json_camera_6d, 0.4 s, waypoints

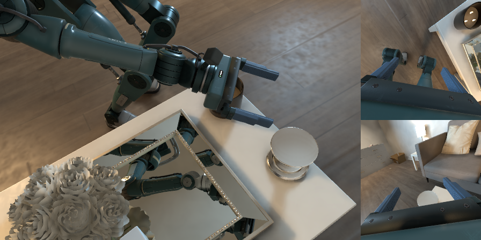R 176 -45 567, 95 30 -2, -27 81 -52, 110. L -28 -403 790, 10 56 82, -26 81 -52, 110. Camera 1161, -10 -56 -82
{"right": {"position": [0.176, -0.045, 0.567], "rotation": [0.137, -0.498, -0.856, -0.267, 0.814, -0.516], "gripper": 0.110}, "left": {"position": [-0.028, -0.403, 0.790], "rotation": [0.959, 0.162, -0.232, -0.264, 0.811, -0.522], "gripper": 0.110}}

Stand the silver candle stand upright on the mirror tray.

{"right": {"position": [0.187, 0.013, 0.653], "rotation": [0.138, -0.497, -0.857, -0.267, 0.814, -0.515], "gripper": 0.110}, "left": {"position": [-0.018, -0.344, 0.875], "rotation": [0.959, 0.162, -0.231, -0.263, 0.811, -0.522], "gripper": 0.110}}
